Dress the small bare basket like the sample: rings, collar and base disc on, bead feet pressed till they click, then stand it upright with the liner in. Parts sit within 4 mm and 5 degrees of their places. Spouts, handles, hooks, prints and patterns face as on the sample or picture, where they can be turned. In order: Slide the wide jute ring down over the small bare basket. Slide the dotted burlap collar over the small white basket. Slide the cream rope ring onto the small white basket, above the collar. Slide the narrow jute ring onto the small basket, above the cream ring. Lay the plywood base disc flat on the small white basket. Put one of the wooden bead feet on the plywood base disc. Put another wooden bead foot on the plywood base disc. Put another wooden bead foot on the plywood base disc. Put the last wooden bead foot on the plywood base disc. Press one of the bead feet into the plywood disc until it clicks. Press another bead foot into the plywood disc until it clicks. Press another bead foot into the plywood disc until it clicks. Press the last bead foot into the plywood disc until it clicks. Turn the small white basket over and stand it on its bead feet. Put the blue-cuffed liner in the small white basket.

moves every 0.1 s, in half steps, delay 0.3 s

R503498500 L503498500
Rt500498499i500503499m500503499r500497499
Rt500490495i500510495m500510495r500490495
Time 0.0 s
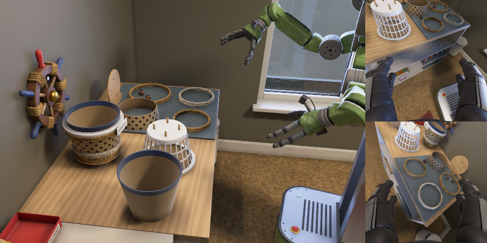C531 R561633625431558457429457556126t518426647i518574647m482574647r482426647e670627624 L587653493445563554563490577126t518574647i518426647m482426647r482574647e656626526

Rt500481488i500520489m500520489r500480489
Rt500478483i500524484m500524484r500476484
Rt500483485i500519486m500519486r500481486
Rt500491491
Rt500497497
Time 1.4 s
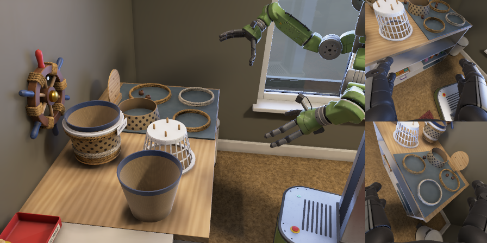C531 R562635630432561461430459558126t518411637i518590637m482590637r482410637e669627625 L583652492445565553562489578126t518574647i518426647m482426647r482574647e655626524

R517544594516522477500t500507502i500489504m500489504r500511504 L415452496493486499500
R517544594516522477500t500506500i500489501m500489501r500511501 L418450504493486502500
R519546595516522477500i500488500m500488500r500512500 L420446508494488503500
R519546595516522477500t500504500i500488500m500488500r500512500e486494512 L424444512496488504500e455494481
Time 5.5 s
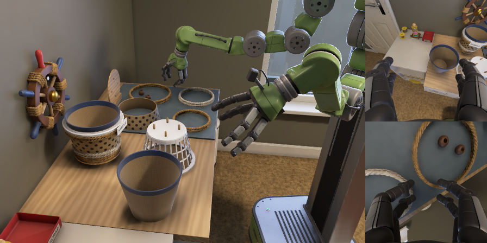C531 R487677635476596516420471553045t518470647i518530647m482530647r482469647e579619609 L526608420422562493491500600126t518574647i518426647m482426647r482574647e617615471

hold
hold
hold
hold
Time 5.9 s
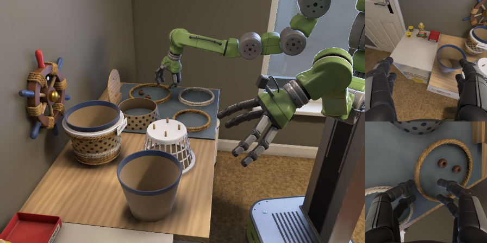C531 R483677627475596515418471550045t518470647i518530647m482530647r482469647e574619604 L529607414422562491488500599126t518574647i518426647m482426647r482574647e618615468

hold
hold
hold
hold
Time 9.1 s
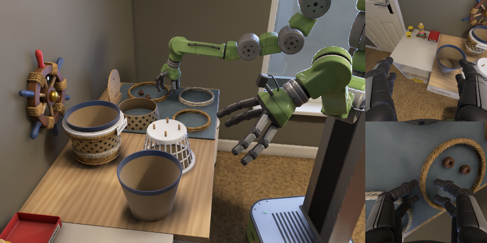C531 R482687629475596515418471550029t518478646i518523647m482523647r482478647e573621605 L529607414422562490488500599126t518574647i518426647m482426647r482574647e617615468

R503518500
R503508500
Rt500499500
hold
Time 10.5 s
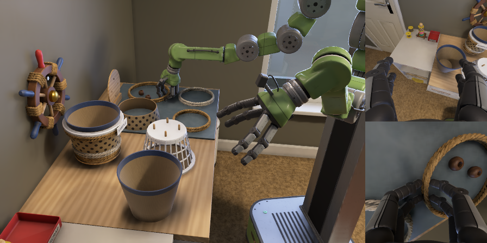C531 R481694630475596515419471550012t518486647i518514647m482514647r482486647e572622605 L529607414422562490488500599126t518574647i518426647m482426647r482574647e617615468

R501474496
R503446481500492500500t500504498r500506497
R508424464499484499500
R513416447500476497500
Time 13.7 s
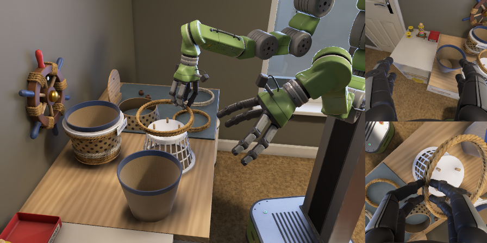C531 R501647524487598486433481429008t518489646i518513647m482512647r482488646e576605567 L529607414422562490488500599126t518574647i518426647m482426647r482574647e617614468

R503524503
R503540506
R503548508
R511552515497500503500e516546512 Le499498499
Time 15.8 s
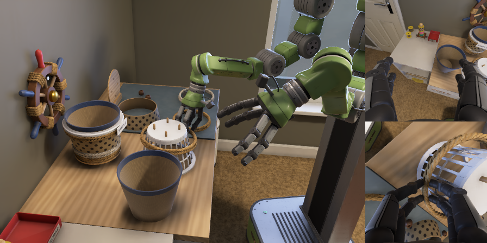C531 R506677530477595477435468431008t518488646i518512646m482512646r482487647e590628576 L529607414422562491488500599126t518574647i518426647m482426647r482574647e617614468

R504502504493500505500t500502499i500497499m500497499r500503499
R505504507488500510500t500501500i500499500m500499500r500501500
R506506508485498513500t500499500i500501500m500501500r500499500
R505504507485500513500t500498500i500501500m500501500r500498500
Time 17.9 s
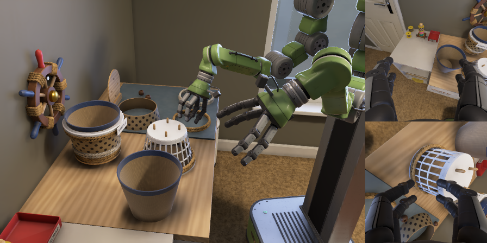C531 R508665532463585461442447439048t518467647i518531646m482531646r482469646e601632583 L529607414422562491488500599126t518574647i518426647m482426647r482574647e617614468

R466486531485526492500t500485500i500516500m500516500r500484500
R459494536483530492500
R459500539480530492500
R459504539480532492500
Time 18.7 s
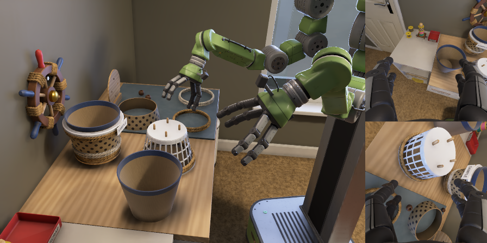C531 R498655543459581457424444467112t518436647i518564647m482564647r482436647e595628586 L529607414422562491488500599126t518574647i518426647m482426647r482574647e617614468

R463508534481532494500
R465510533483532492500
R465508533480532492500
R468510533480532492500
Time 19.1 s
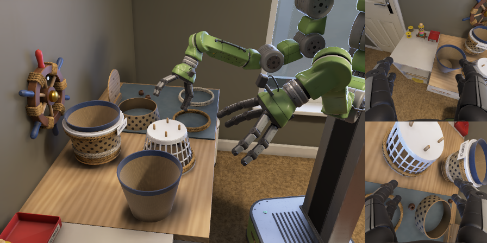C531 R489657550454577456415447494112t518436647i518564647m482564647r482436647e592627589 L529607414422562491488500599126t518574647i518426647m482426647r482574647e617614468

R466510534480532492500
R465510533481532491500
R465508533481530491500
R465508533481530494500
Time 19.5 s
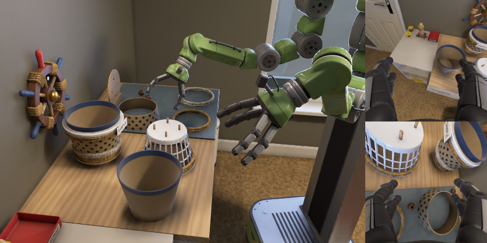C531 R481659556449574456414454522112t518436647i518564647m482564647r482436647e589627591 L529607414422562491488500599126t518574647i518426647m482426647r482574647e617614468

R466510531481532494500
R465510533480532492500
R465508533480532492500
R462508533481532491500
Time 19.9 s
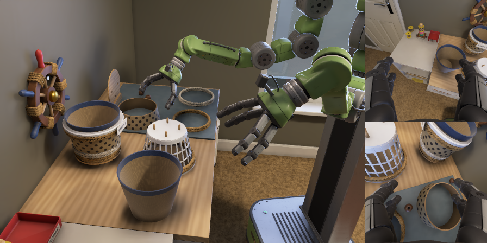C531 R473661563444572458419464546112t518436647i518564647m482564647r482436647e584626592 L529607414422562491488500599126t518574647i518426647m482426647r482574647e617614468

R462510533481532491500
R462510536481532494500
R462512536481532494500
R461510534483530492500
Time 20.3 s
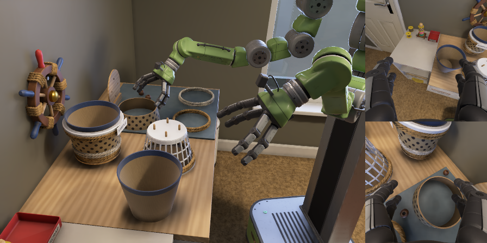C531 R464664570440570461431478569112t518436647i518564647m482564647r482436647e580624594 L529607414422562490488500599126t518574647i518426647m482426647r482574647e617614468

R463508534483528492500
R473506527487522494500
R482504516491516498500
R492500509496508499500
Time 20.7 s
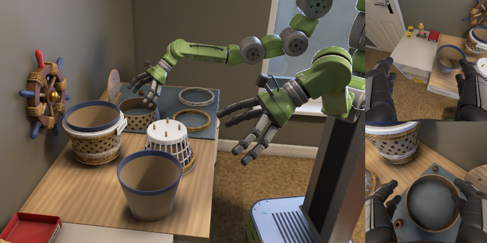C531 R455666577436569466447492585112t518436647i518564647m482564647r482436647e573621596 L529607414422562490488500599126t518574647i518426647m482426647r482574647e617614468

hold
hold
hold
R501514501t500498500i500503500m500503500r500497500
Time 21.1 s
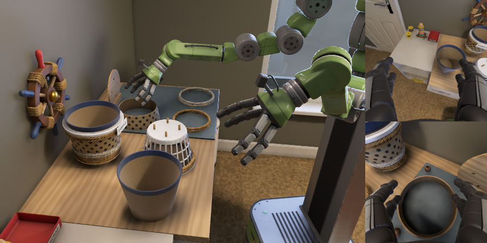C531 R450668581434568469458501591112t518436647i518564647m482564647r482436647e569618597 L529607414422562490488500599126t518574647i518426647m482426647r482574647e618614468

R501532501501500501500t500494500i500507500m500507500r500493500
R503548503
R504554501i500503500r500497500
R504544501501500499500
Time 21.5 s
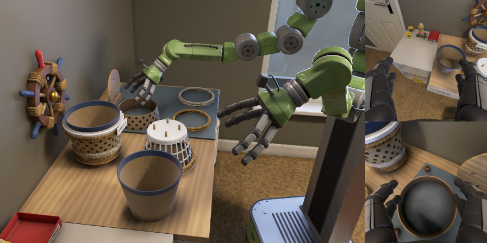C531 R450669581434568469458500591114t518435647i518565647m482565647r482435647e569618597 L529607414422562490488500599126t518574647i518426647m482426647r482574647e617614468

R504526501
R504512501
hold
hold
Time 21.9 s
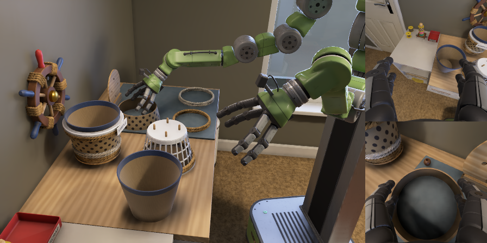C531 R450679581434569469458500591125t518430647i518571647m482571647r482429647e568621597 L529607414422562490488500599126t518574647i518426647m482426647r482574647e617614468

R501500501499500501500t500497500i500503500m500503500r500497500
Rt500492497i500508497m500508497r500492497
R501502501
Rt500495498
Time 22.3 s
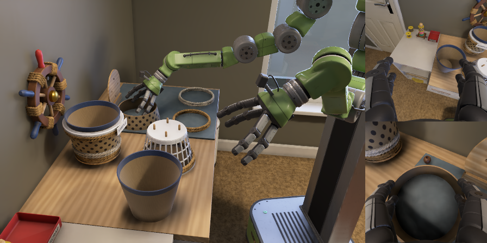C531 R451681581434569470458500591126t518429647i518571647m482571647r482429647e568621597 L529607414422562490488500599126t518574647i518426647m482426647r482574647e618614468

R504488498m500504498r500495498
R505470494m500505498
R510442483m500506497r500494497
R520422466m500507497r500493497
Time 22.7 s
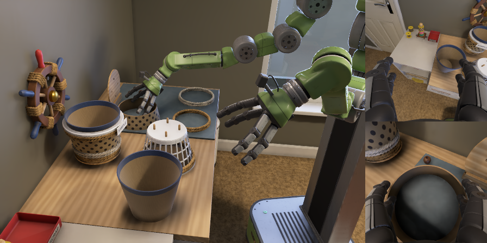C531 R451681581434569469458500591126t518421644i518578644m482575646r482425645e567621597 L529607414422562490488500599126t518574647i518426647m482426647r482574647e617614468

R527412449m500507497
R531412439m500508496r500492496e527494473
R533414430m500509496r500491496e524496471
R533416428m500509495r500490495
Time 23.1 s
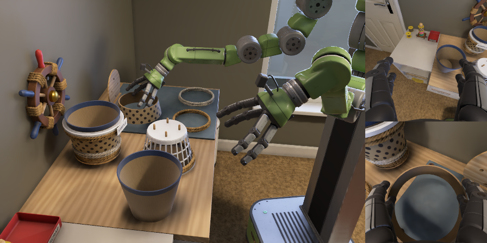C531 R453669576434568469458500591126t518421644i518579644m482575646r482425645e571620595 L529607414422562490488500599126t518574647i518426647m482426647r482574647e617614468

R535420426m500510495r500489495
R537424423
R541432419m500511494r500488494
R544442413m500512494r500487494
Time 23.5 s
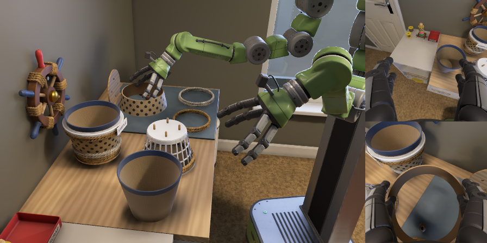C531 R460651561434568470458500591126t518421644i518579644m482575645r482425645e577619590 L529607414422562490488500599126t518574647i518426647m482426647r482574647e618614468

R547460407m500513494r500487493
R548476403m500514493r500486493
R549492401500500500500m500514493r500485492
R549504401m500514493r500484492
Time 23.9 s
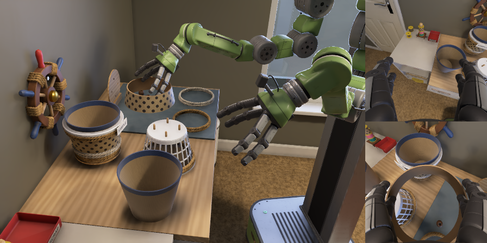C531 R469638544434568470458500591126t518421644i518579644m482575645r482425646e582616583 L529607414422562490488500599126t518574647i518426647m482426647r482574647e618614468

R546510404m500515492r500483491
R542512412r500482491
R534510433m500516491r500482490
R525506458m500517491r500481490
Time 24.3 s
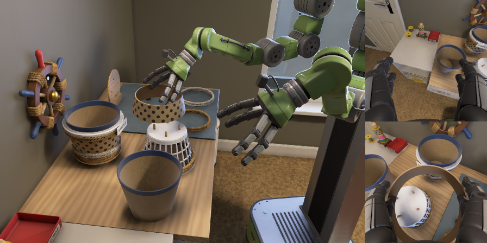C531 R479637522434568470458499591126t518421644i518579644m482576645r482425646e587616575 L529607414422562490488500599126t518574647i518426647m482426647r482574647e618614468

R512502481m500518490r500481489
R506500497r500480489
Rm500519489r500480488
Rm500520489r500479488
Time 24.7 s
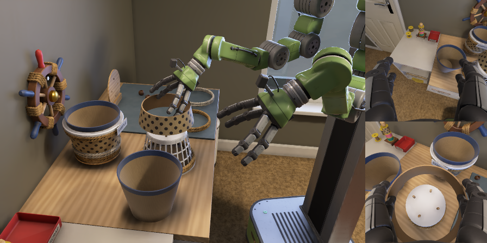C531 R485639509434568470458499591126t518421644i518579644m482575646r482425646e589616569 L529607414422562491488500599126t518574647i518426647m482426647r482574647e618614468

hold
Rm500521488r500478487
R501502501m500521488r500477487
R500514503m500522487r500477486
R500534503m500523487r500476486
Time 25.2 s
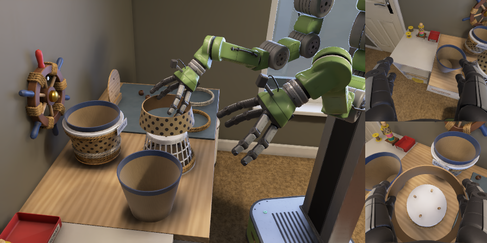C531 R485639509434568470458500591126t518421644i518579644m482575646r482425645e590616569 L529607414422562491488500599126t518574647i518426647m482426647r482574647e618614468

R500560503500500497500m500523486r500476485
R500574503m500524486r500475485
R500564503m500524485r500474484
R503548503m500525485r500474484
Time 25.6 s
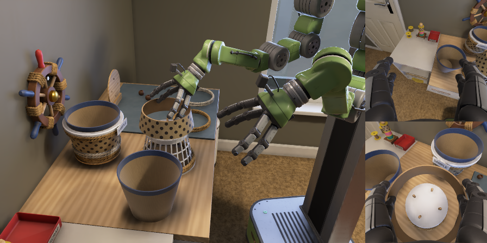C531 R485644509434569470458500591126t518421644i518579644m482575646r482425645e590618569 L529607414422562491488500599126t518574647i518426647m482426647r482574647e618614468

R503532503m500526484r500473484
R503522503r500473483
Rm500527483r500472483
Rm500528482r500472482
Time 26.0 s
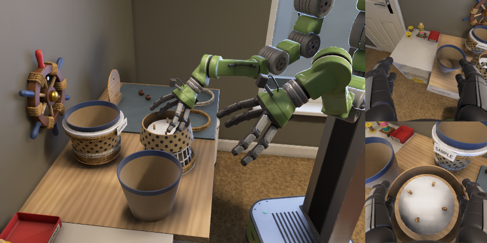C531 R485657509435569470458500591126t518421644i518579644m482575646r482424645e590622570 L529607414422562491488500599126t518574647i518426647m482426647r482574647e618614468

hold
Rm500529481r500471480
Rt500505503i500499501m500511494r500486493
Rt500511503i500494503m500494500r500504499
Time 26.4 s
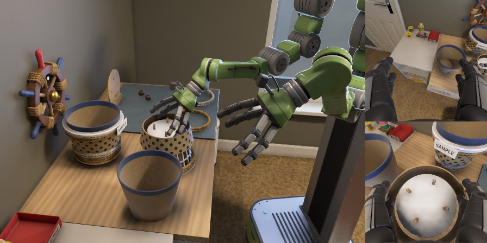C531 R485659509435569470458500591126t518421644i518579644m482575646r482424646e591623570 L529607414422562491488500599126t518574647i518426647m482426647r482574647e618614468

R501496501t500514502i500489503m500486501r500509500
R501494501i500489502m500486501r500510501
R503492503t500507499i500490500m500492501r500508501
R503480506t500505500i500495500m500496501r500507501
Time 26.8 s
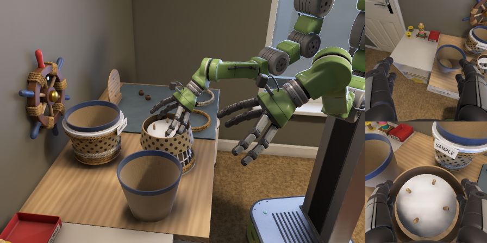C531 R485659509435569470458500591126t518429647i518575645m482572645r482426645e591623570 L529607414422562491488500599126t518574647i518426647m482426647r482574647e618614468

R502466513t500499500i500495500
R502458540501498499500t500499500i500496500r500504500
R502462572t500501500r500502500
R502476599500496497500t500501501i500496501m500496501r500504501
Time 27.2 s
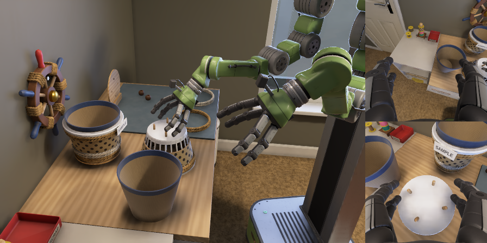C531 R485656509435569470458500591109t518439647i518564647m482561647r482437647e591622570 L529607414422562491488500599126t518574647i518426647m482426647r482574647e618614468

R501496612500494497500t500509501i500485501m500485501r500515501
R501508615t500501500i500497500m500498500r500503500
R500514613501496499500i500504499m500505499r500495499
R501518612503496497500t500497499
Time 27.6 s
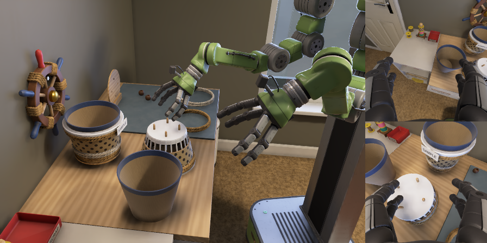C531 R485650525436570468456500590104t518439647i518559647m482558647r482442647e593622576 L529607414422562491488500599126t518574647i518426647m482426647r482574647e618614468

R503518613503496497500
R508520613503496497500
R512518611501496499500
R521522611501496499500
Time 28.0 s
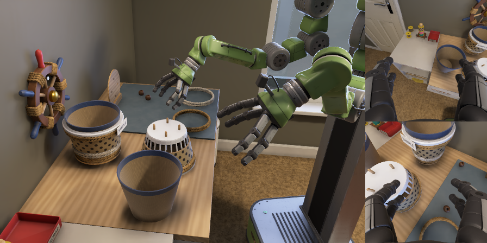C531 R485654549439572467453500588103t518440647i518559647m482559647r482441647e597624586 L529607414422562491488500599126t518574647i518426647m482426647r482574647e618614468

R529526608503496497500e517514529
R536526603501496496500e521514527
R542528600500494497500e524512524
R549530598501494499500e527510521
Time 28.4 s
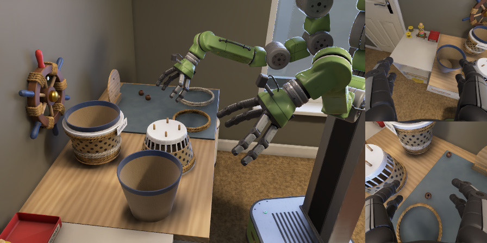C531 R488658572441573466450500586103t518440647i518559646m482559647r482440646e600626593 L529607414422562491488500599126t518574647i518426647m482426647r482574647e618614468

R554532595503496497500e529510518
R555532594503496497500e526508516
R555532594503496497500e521508516
R557534592503496497500
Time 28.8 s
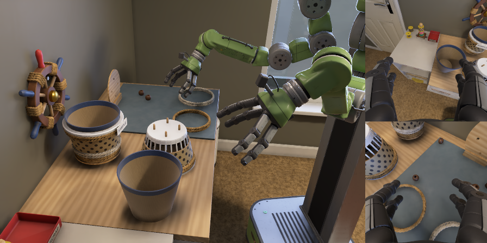C531 R497665594443574464446500584103t518440647i518559646m482559647r482440646e606629599 L529607414422562491488500599126t518574647i518426647m482426647r482574647e617614468

R557532592501496496500
R555530591500496497500
R551528587501496499500
R540522566
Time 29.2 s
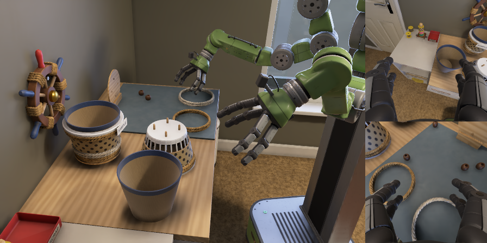C531 R508672613446575463444500583103t518440647i518559646m482559647r482440646e611631602 L529607414422562491488500599126t518574647i518426647m482426647r482574647e617614468

R526514545503498497500
R515508522
R506502508
hold
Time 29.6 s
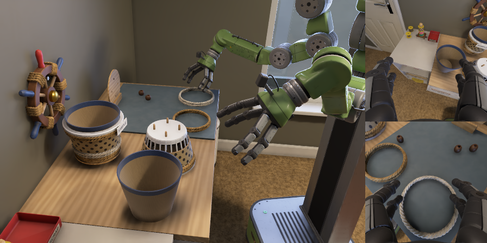C531 R517677629447576462441500581103t518440647i518559646m482559647r482440646e612631606 L529607414422562491488500599126t518574647i518426647m482426647r482574647e617614468

hold
hold
hold
R500514500t500497500i500504500m500504500r500497500
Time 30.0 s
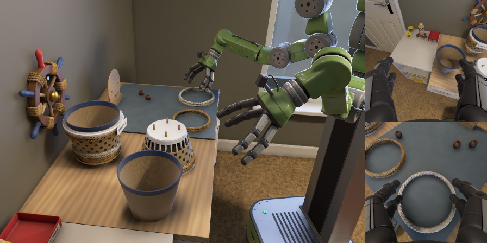C531 R518678631448577462441500581103t518440647i518559646m482559647r482440646e611631607 L529607414422562490488500599126t518574647i518426647m482426647r482574647e617614468

R499532499t500496500i500505500m500505500r500496500
R499548499499500501500
R499550501
R500542503
R503528500
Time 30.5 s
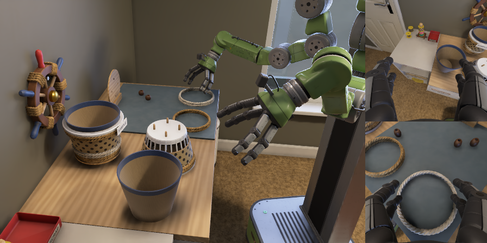C531 R518681631449577462441500581109t518438647i518562647m482562647r482438647e611632608 L529607414422562490488500599126t518574647i518426647m482426647r482574647e617614468

R503514500
hold
hold
hold
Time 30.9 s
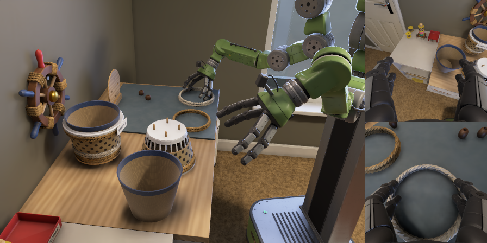C531 R518690631448576462441501581112t518436647i518564647m482564647r482436647e611635608 L529607414422562490488500599126t518574647i518426647m482426647r482574647e617614468

R500500500501500501500t500495500i500505500m500505500r500495500
Rt500490500i500509500m500509500r500490500
R503502500i500508500m500508500
R503500500
R503488497m500505499r500496499
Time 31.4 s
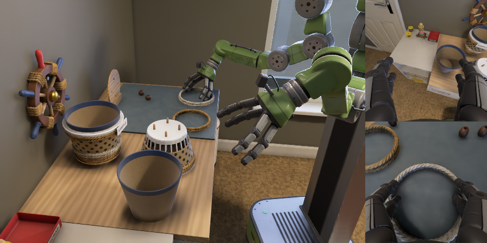C531 R518691631448576462441500581115t518435647i518566646m482566647r482435647e611635608 L529607414422562490488500599126t518574647i518426647m482426647r482574647e617614468

R498470490m500505498r500495498
R491450468500498500500m500506498
R486440441m500507497r500494498
R479440419500496500500r500493498
